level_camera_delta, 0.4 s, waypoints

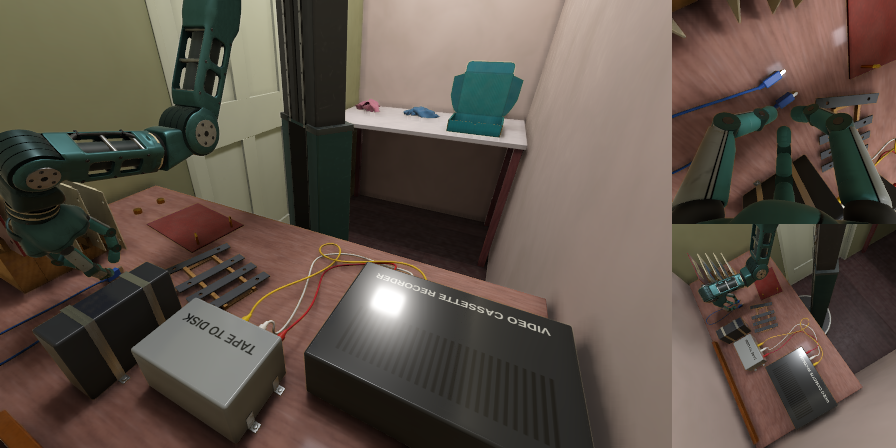R -442 373 456, 16 94 32, 97 -20 11, 20, tips 0 -18 153, 16 9 152, -16 9 152. Base. Camera 438, 0 52 85, 100 -1 0

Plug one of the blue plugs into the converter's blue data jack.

R498506500502500499500t500500500i500500501m500500501 B500500500
